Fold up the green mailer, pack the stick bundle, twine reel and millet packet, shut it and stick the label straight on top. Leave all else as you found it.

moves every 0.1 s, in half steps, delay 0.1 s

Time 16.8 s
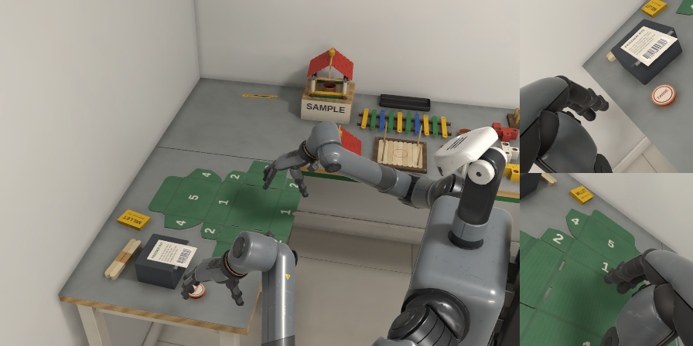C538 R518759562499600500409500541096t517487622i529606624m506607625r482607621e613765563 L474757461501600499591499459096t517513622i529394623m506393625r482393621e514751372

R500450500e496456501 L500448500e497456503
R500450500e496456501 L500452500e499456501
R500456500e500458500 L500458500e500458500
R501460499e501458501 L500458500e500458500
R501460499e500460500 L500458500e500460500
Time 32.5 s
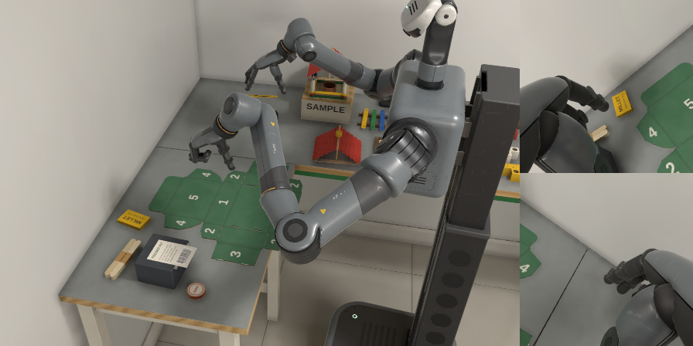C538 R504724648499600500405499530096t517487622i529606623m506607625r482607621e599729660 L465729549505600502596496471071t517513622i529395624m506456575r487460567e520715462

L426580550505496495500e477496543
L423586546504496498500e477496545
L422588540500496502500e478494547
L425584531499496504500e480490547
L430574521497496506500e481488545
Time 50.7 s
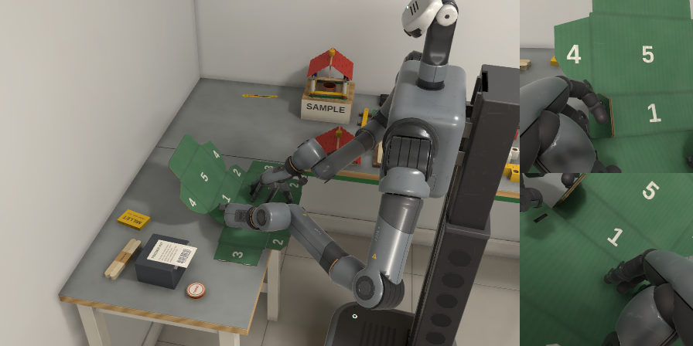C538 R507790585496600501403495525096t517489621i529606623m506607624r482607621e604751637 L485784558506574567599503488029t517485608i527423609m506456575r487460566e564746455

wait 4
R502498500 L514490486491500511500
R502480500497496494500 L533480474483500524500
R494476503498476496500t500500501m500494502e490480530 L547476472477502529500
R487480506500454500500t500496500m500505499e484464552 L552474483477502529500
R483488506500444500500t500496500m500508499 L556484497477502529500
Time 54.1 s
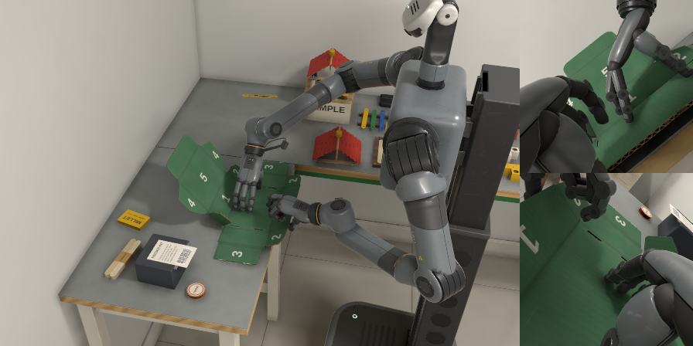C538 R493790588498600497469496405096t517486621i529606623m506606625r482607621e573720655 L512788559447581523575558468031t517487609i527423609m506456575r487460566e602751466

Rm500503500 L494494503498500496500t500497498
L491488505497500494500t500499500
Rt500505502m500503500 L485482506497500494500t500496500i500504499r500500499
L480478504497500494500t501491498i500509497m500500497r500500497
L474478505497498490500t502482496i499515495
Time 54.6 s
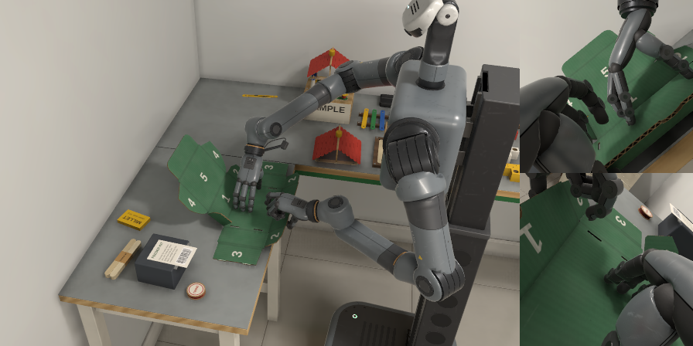C538 R493790588498600497469496405096t517486621i529606623m506607624r482607621e573720655 L510786560448583522576556467030t517486609i527423609m506456575r487460566e602752468

Rm500503500 L472482505494498487500t502479495i499514495m500500497r500500497
Rt500505501 L471486508494500485500t502478493i499512495m500500497r500500497
Rt501503501m500500501 L469492510494500483500t501487496i500503499m500500497r500500497
Rm500499501 L467498508493502479500t501487495i499506500m500500497r500500497
Rt501503501m500498501 L467500508495504476500t501492497i500504502m500500497r500500497
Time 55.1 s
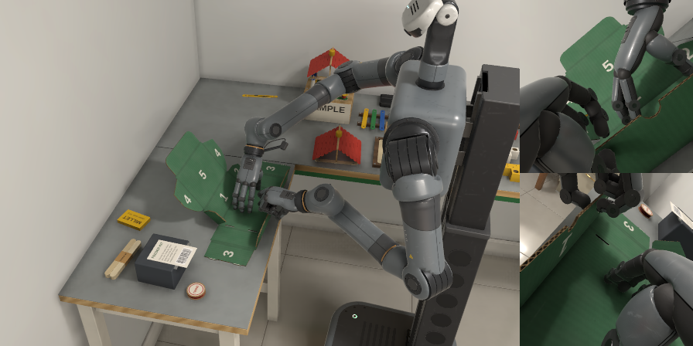C538 R492790588498600498468497405096t516488622i529606623m506610624r482607621e573720655 L504782561458589518582546465003t518468606i525442602m506456570r487460561e596755471

L470502506501504478500t499509502i501490506m500500506r500500506
Rt501502501m500497501 L474504505504504479500t499512503i501487506m500500506r500501506
Rm500496501 L478506505505504479500t499512502m500500506r500500506
L478514503505504479500i500497501
Rm500495501 L474520501505504479500t499504501
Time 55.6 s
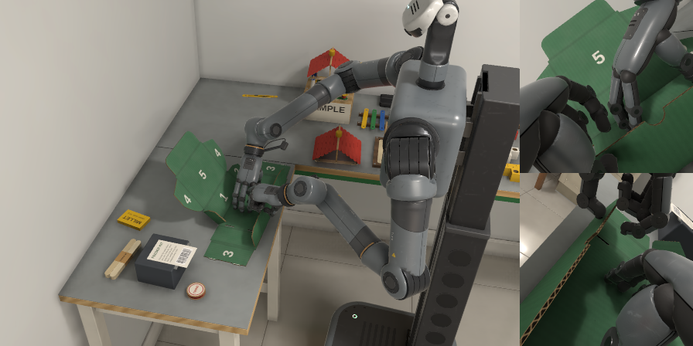C538 R492790588498600497468497405096t516488622i529606623m506610624r482607621e573720655 L499782563477595522588530462015t518476607i526432610m506456574r487460565e584757473

Rt502502500 L468520504507504477500i500501499
Rt502502500m500495501 L470520504507502477500t499499500
Rm500494502 L476518503506502481500t499497501
L482516502504502487500t499496500
L490512499t499496499
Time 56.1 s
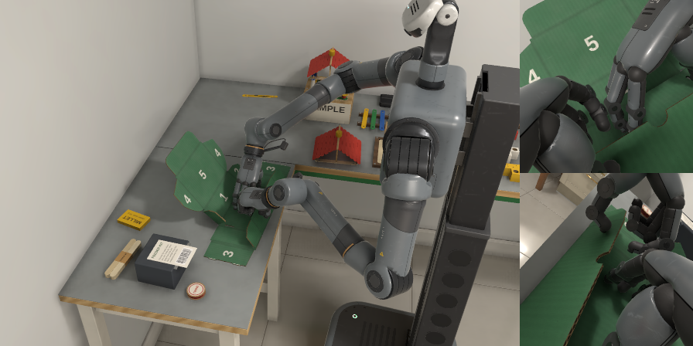C538 R492790588498600497469497405096t516487621i529606623m506609624r482607621e573720655 L494785564496596528591516461019t518480608i526433609m506457575r487460567e574756473

Rt502504501m500493502 L501508492504494498500t499495499
Rt503504501 L512504484510488497500t499495499
Rt503505502m500492502 L518502480511486495500
L518502480511486495500t499501500i500496500
Rt503506501m500491501 L514504480511484495500t500506500i501494500
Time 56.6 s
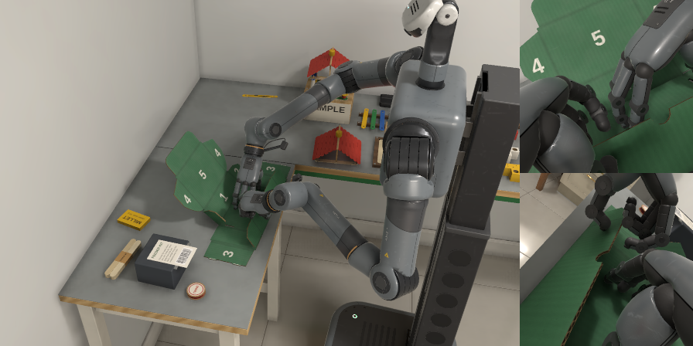C538 R492790588498600497469497405096t517487622i529606623m506609624r482607621e573720655 L496785562498594535593515467014t517475607i526433609m506457575r487460566e579756472

Rt503507501 L511508478513484492500
Rt503506501m500491501 L509510479513484492500r500500501
Rt503505501 L509512479513484492500t501502500m500500501r500500502
Rt503504501 L513518474513484492500r500500503
L516524468513484492500
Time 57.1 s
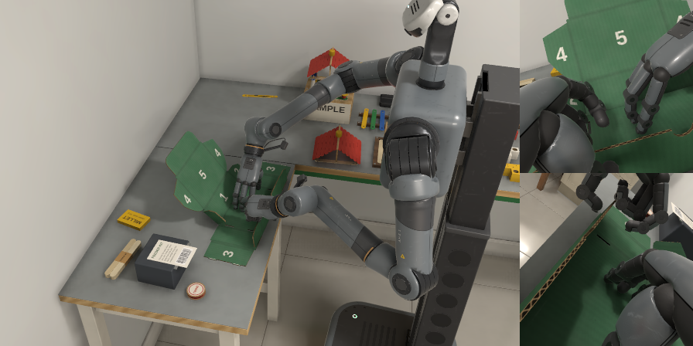C538 R492790588498600498469497405096t517488621i529606623m506608624r482607621e573720655 L499783558496589545597514482023t517481607i526427609m506457575r487460565e590756472

Rm500491502 L518528466515484492500r500500504
L514520470517486494500
L512514466513486494500
L509514463513486494500
Rm500492502 L507516459513486494500r500500499
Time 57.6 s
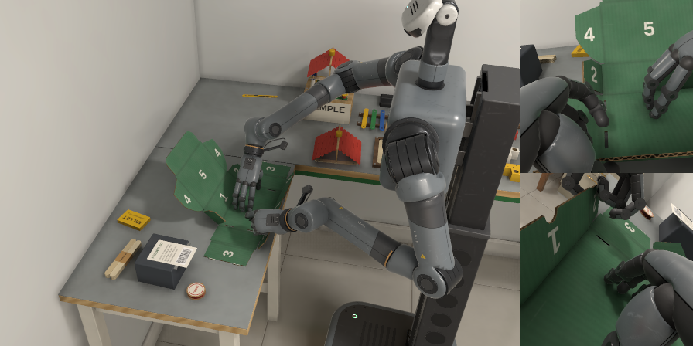C538 R492790588498600497469497405096t517487621i529606623m506607624r482607621e573720655 L504787550494583555600509497024t517481607i526427609m506456575r487460568e604753471

L505516455511486495500t500499500
Rt502504501 L499516446515482492500
L495514442517480492500r500501499
L493510463513486494500t500496498r500501500
Rm500497502 Lt500499499
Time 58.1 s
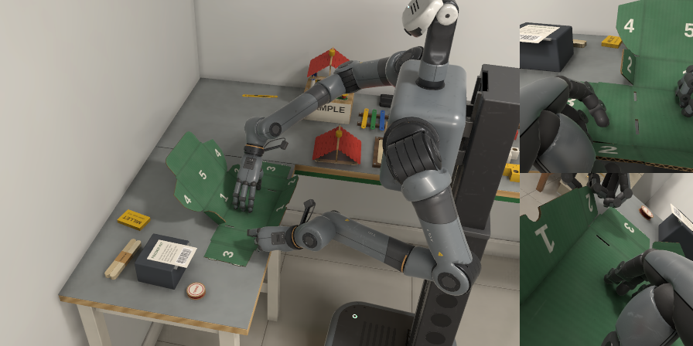C538 R492790588498600497469496405096t518488622i529606623m506604625r482607621e573720655 L505789538489576564599504513024t517481608i526427609m506456575r487460567e613748469

hold
Rm500499501 Lt500501500
hold
Rm500500501
Rt501503501m500500501
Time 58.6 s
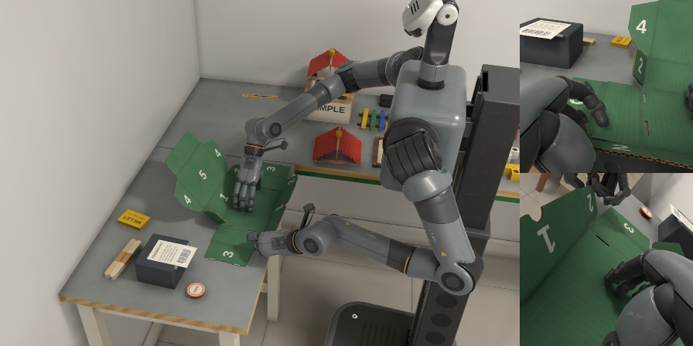C538 R493790588498600497469496405096t518488622i529606623m506604625r482607621e573720655 L504790536488574566599503515023t517481607i526427609m506456575r487460567e614748469

Rm500501501
Rm500501500
Rm500502500
Rt501503500m500503500 Lm500500499
hold
Rt500503500m500503500
Rm500503500
Rm500503500 Lm500500501
Rm500503500
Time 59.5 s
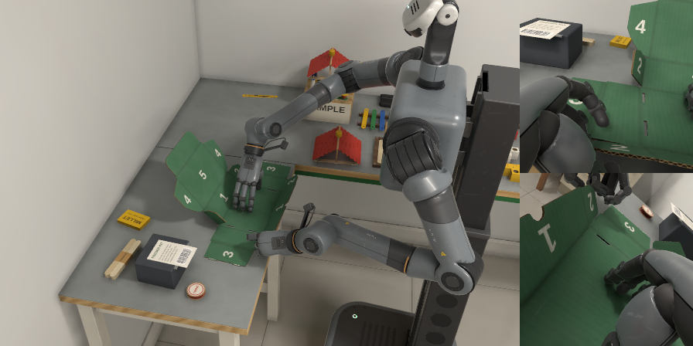C538 R493790588498600498469497405096t517490621i529606623m506606625r482607621e573720655 L504790537488574566599503515023t517481607i526427609m506456574r487460567e614748469

hold
Rm500503500 L482502500500502500500t500499500i500501500
Rm500504500 L454502500500506500500t500496500i500504499m500500499r500500499
L434496506500512498500t500493499i499507498m500500497r500500497
L438482518500522498500t500500501i500499500m500500501r500499500
L456470534500530500500i500502501m500500502r500500501
